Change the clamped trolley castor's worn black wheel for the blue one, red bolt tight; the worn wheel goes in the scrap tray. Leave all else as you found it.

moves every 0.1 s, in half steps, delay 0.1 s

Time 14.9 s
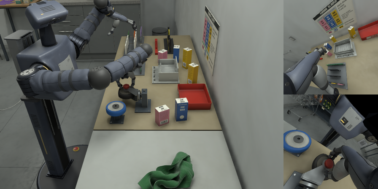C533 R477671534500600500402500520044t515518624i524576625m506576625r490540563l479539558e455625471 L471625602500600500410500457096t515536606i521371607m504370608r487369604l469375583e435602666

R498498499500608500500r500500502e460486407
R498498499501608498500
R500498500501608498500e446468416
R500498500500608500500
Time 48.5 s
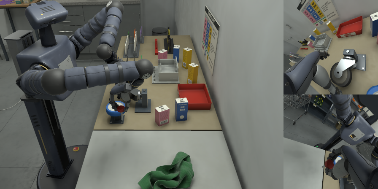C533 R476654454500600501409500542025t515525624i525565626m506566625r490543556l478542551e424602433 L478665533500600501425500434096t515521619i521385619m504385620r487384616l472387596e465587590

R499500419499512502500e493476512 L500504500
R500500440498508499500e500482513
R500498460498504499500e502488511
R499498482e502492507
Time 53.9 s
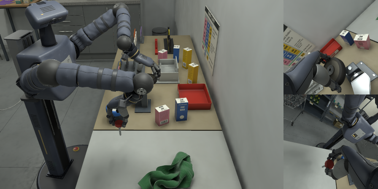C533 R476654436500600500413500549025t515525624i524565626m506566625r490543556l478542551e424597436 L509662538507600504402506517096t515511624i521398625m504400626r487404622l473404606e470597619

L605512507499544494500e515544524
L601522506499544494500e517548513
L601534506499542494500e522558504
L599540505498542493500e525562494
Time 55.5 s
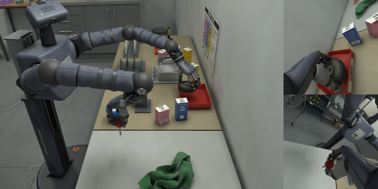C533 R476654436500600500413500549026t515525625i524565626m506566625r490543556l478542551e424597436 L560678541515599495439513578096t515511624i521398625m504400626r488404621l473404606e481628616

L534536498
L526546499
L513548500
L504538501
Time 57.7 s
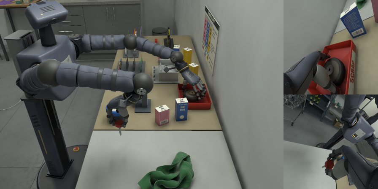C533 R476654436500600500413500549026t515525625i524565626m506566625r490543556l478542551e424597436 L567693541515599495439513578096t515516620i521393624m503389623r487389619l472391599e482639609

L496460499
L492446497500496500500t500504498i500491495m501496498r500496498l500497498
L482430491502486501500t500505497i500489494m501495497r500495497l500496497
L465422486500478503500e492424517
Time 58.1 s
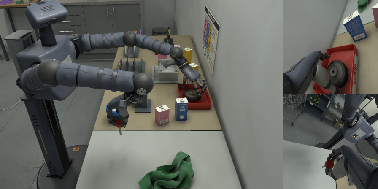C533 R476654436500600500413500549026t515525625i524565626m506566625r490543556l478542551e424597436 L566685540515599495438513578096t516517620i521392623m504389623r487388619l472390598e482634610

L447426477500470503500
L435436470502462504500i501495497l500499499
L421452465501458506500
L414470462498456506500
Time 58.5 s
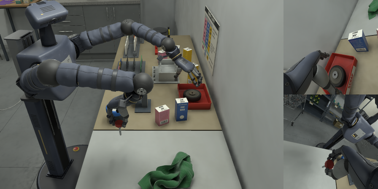C533 R476654436500600500413500549026t515525625i524565626m506566625r490543556l478542551e424598436 L556669536514599500423511562096t516521618i521386621m504384620r487384616l472389597e479616613

L408484460498456506500
L404492457499456504500e481444455
L403496456499456504500e481450443
L401496455498456506500e480458437
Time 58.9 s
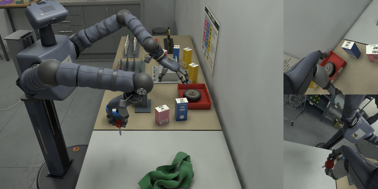C533 R476654436500600500413500549026t515525625i524565626m506566625r490543556l478542551e424597436 L535664527511599503406509533096t516521618i521386621m504384620r487384616l472389598e475602607

L400498456498454506500e479466431
L400498456498454506500e479472426
L400498454498456506500e475478423
L400496454498456506500e472482421
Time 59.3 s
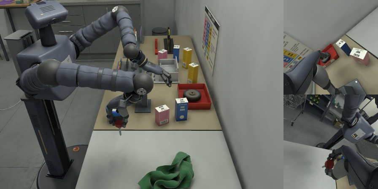C533 R476654436500600500413500549026t515525625i524565626m506566625r490543556l478542551e424597436 L511664517506600504400506495096t516521618i521386621m504384620r487384616l472389598e468592588

L398498455496456505500e480498427
L398498455495456506500e497526432
Rt502523493i498487496m500491497 L400498456495456506500e505548431
L403498456496458505500e503558430
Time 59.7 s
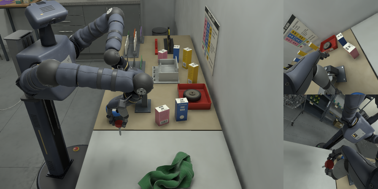C533 R476654436500600500413500549026t515525625i524565626m506566625r490543556l478542551e424597436 L491663508503600503406504467096t516521618i521386621m504384620r487384616l472389598e466593576

L409502461496460505500e497552432
L420506467496466505500
L441512475498474503500
L462514484499484502500
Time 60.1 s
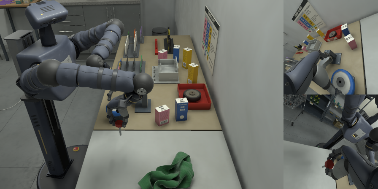C533 R476654436500600500413500549026t515525624i524565626m507566625r490543556l478542551e424597436 L472663499501600501420501440096t516521618i521386621m504384620r487384616l472389597e465603562

L483512492499492502500
L496510499
hold
hold
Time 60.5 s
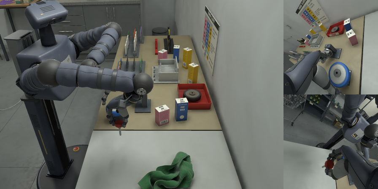C533 R476654436500600500413500549026t515525624i524565626m507566625r490543556l478542551e424597436 L467666497500600500425500434096t516521618i521386621m504384620r487384616l472389597e463605557

hold
L500500500
hold
L500500500
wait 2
L499510502
L499522502
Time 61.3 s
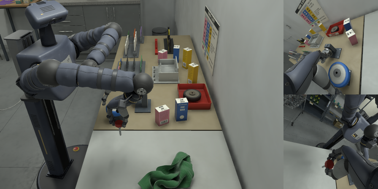C533 R476654436500600500413500549026t515525624i524565626m507566625r490543556l478542551e424597436 L467666497500600500425500434096t516521618i521386621m504384620r487384616l472388597e463606557

L497538500
L497548500e512536494
Rt503522493 L499548502e515544497
L500540500t500497502i500506502m500504502r500504503l500505503e511538496
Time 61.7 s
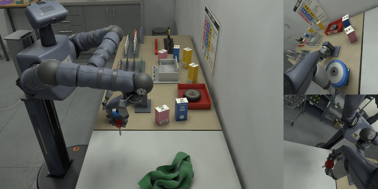C533 R476654436500600500413500549026t515525624i524565626m507566625r490543556l478542551e424597436 L466674497500600500425500434096t516521618i521386621m504384620r487384616l472388597e465610556

L500526500t500496503m500505503r500505503
L500514500r500505503
L499506502t500497502m500504502r500504502
Lt500498500i500503501m499500500r500508502l499502501
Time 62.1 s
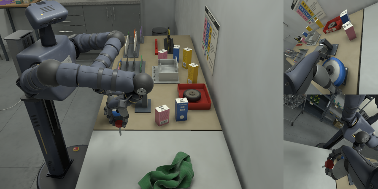C533 R476654436500600500413500549026t515525624i524565626m507566625r490543556l478542551e424597436 L467680497500600500425500434096t515518620i521394624m504389623r487388619l473396602e466616556

Lt500498501i500497498m500501501r500501500l499498499
Lt500497502i500501500m500503502r500503501l499504502
Lt499490504m500512502r500507501l500504502
Lt500488503m500512501l500503501
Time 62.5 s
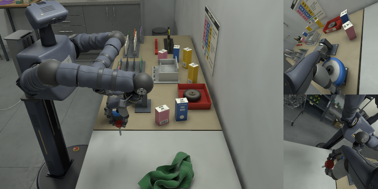C533 R476654436500600500413500549026t515525624i524565626m507566625r490543556l478542551e424597436 L467680497500600500425500434096t515515622i521396625m504392624r487393621l472399604e466616556

Lt500496501i500502501m500499500r500505501
L500502500t500490502i499507502m500496500l500498499
Lt500484503i499512503m500498500
Lt500481504i499512503m500503500
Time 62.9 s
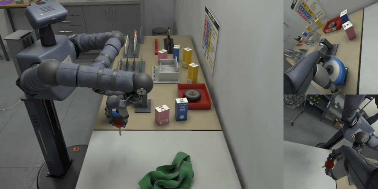C533 R476654436500600500413500549026t515525624i524565626m507566625r490543556l478542551e424598436 L466680497500600500425500434096t515512623i521396625m504396625r488400622l472400604e466616556

Lt501476505i500513503m500509501r500501500l500502501
Lt501477504i500517502r500506500l500505503
Li499519502
hold
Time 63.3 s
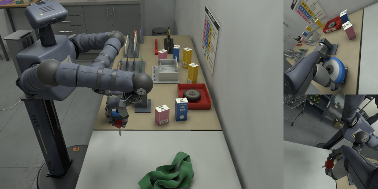C533 R476654436500600500413500549026t515525624i524565626m507566625r490543556l478542551e424597436 L466680497500600500425500434096t515510624i521398625m504399625r488401622l472401605e466616555

Lt500476504i499514502r500502500
L502498501
L502494501
L502486501
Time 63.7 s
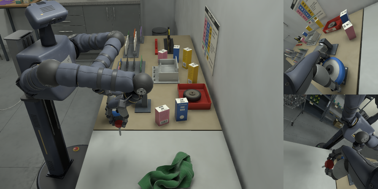C533 R476654436500600500413500549026t515525624i524565626m507566625r490543556l478542551e424598436 L466680497500600500425500434095t515510624i521400625m504399625r487404622l472405607e466616556

L499476504
L497468513
L493466525
L491468541
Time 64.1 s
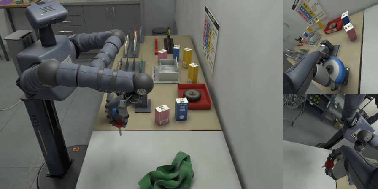C533 R476654436500600500413500549026t515525624i524565626m507566625r490543556l478542551e424597436 L466675499500600500425500434095t515510624i521400625m504399625r487403622l472405607e467612559

L488474556
L485480566
L483486572e512466554
L481490574t500478504i499515502r501503500e503452555
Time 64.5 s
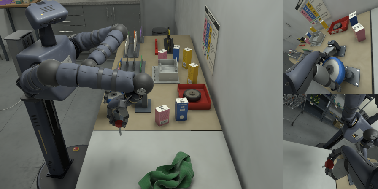C533 R476654436500600500413500549026t515525624i524565626m507566625r490543556l478542551e424598436 L463670512500600500425500434095t515510624i521400625m504399625r487403622l472405607e471607570

L483492572e503460555
L483500568e500462550
L485510562e488454542
L490522550e485460526
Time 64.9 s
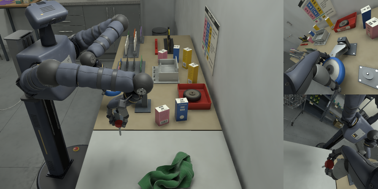C533 R476654436500600500413500549026t515525624i524565626m507566625r490543556l478542551e424597436 L459670527500600499425500434096t515510624i521400625m504399625r487404622l472405607e470597581

L492532534e487472510
L495536516e486482495
L499532504e494496488
L500518500e500504493
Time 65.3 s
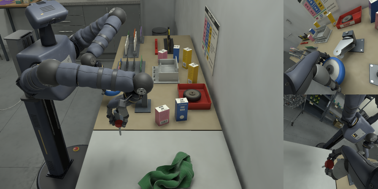C533 R476654436500600500413500549026t515525624i524565626m507566625r490543556l478542551e424598436 L458676534500600500425500434096t515510624i521400625m504399625r487404622l472405607e468593581

L500508500e501502496
hold
Lt499478504
hold
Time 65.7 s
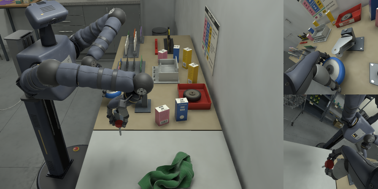C533 R476654436500600500413500549026t515525624i524565626m507566625r490543556l478542551e424597436 L458679534500600500425500434096t515510624i521400625m504399625r487404622l472405607e468594580

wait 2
L503500500
L507500500
L516502499499500502500
L523502500
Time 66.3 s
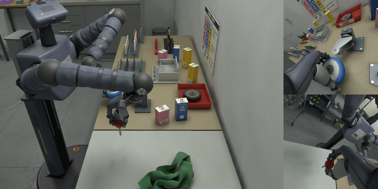C533 R476654436500600500413500549026t515525624i524565626m507566625r490543556l478542551e424597436 L459679534500600500425500434096t515510624i521400625m504399625r487404622l472405607e468594580

L530502500
L536500499
L534498498t500479504i499515502r500504501
L528498499
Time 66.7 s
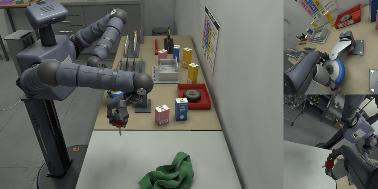C533 R476654436500600500413500549026t515525624i524565626m507566625r490543556l478542551e424597436 L465680533499600500425499434096t515510624i521400625m504399625r487403622l472405607e470595583

L518500499
L510500500r501502500
hold
hold
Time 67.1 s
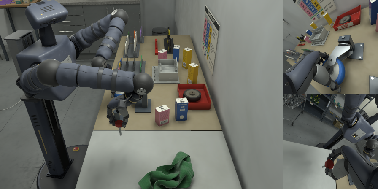C533 R476654436500600500413500549026t515525624i524565626m507566625r490543556l478542551e424597436 L470680533499600500425499434096t515510624i521400625m504399625r487404622l472405607e470596585

hold
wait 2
L506498499
L511498498
L520498500
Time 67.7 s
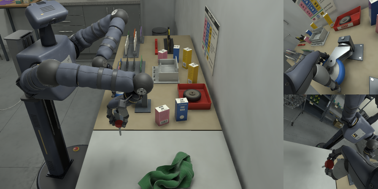C533 R476654436500600500413500549026t515525624i524565626m507566625r490543556l478542551e424597436 L471680533499600500425499434096t515510624i521400625m504399625r487403622l472405607e470596585

L527500501
L527500501
L523498500
L514500501
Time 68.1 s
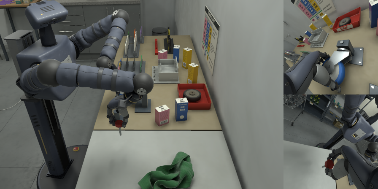C533 R476654436500600500413500549026t515525624i524565626m507566625r490543556l478542551e424597436 L476680533499600500425499434096t515510624i521400625m504399625r487403622l472405607e471597587

L507500500
L503500500
L502500501
Lt500480504r500503501
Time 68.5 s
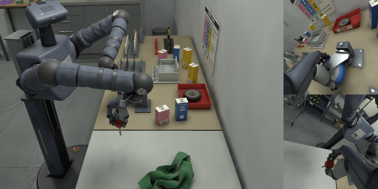C533 R476654436500600500413500549026t515525624i524565626m507566625r490543556l478542551e424597436 L478680533499600500425499434096t515510624i521400625m504399625r487403622l472405607e472598587

Lt500485503i499511502m500505500
Lt500495501i500504501m500502500r500501500
Lt500501500i500499500m500499500r500499500l500499500
Lt500502499i500498500m500497500r500497500l500498499
L498500499t500503499i500496500m500496500r500496500l500497499
